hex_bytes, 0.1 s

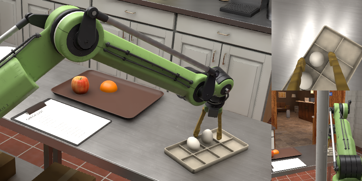R 315 823 1400, 5 95 31, 99 0 -13, 65. Camera 867, 3 43 90, 100 -7 0

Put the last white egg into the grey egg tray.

8187FD7B38037F880251D
